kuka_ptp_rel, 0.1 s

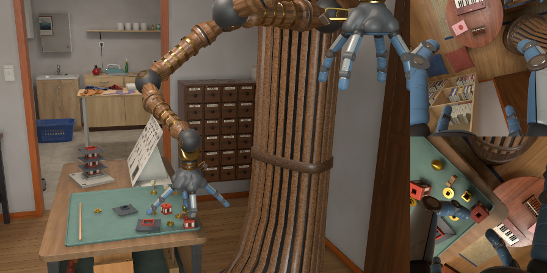R joints 29 55 -115 93 53 -75 19, 509 -26 69, -4 -6 -100, 52 85 -7, 48, tips 0 -34 163, 146 0 158, 0 33 163, -146 0 158. L joints -15 88 73 118 -96 -105 -13, 473 564 607, 0 0 -100, 0 -100 0, 195, tips 0 110 179, 110 0 179, 0 -110 179, -110 0 179. Torso joints 601. Base. Camera 1467 983 721, -69 -67 -25, -70 72 1

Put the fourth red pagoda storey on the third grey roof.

R: PTP_REL {A1 0.01, A2 -0.21, A3 -0.13, A4 -0.35, A5 -0.16, A6 0.25, A7 -0.15}
R: GRIP(47.7)
